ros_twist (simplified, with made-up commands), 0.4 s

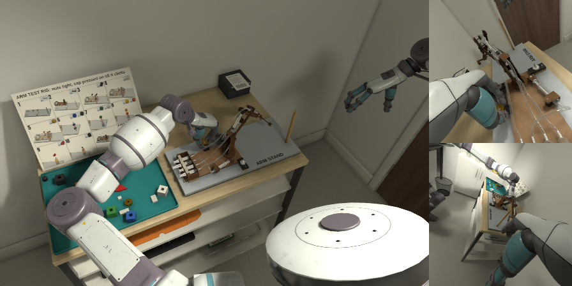R 804 -449 223, 0 1 -100, 9 100 1, 119, tips 21 -14 152, 30 130 154, 6 130 155. L 819 159 60, 0 1 -100, -53 85 1, 16, tips 25 -38 153, 33 -72 153, 9 -77 154. Base. Camera -36 240 1015, 66 -9 -75, -10 -99 4

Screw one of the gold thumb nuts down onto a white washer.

right_twist: {linear: {x: 0.000, y: 0.000, z: 0.000}, angular: {x: 0.00, y: 0.00, z: 0.00}}
right_gripper: {position: 0.119}
right_thumb: {thumb_x: 0.000, thumb_y: 0.000, thumb_z: 0.000}
right_index: {index_x: 0.000, index_y: 0.000, index_z: 0.000}
right_middle: {middle_x: 0.000, middle_y: 0.000, middle_z: 0.000}
left_twist: {linear: {x: 0.002, y: -0.002, z: 0.001}, angular: {x: 0.00, y: 0.00, z: -1.48}}
left_gripper: {position: 0.002}
left_thumb: {thumb_x: 0.001, thumb_y: 0.029, thumb_z: 0.008}
left_index: {index_x: 0.002, index_y: -0.008, index_z: 0.002}
left_middle: {middle_x: 0.001, middle_y: -0.012, middle_z: 0.004}
cmd_vel: {linear: {x: 0.000, y: 0.000}, angular: {z: 0.000}}
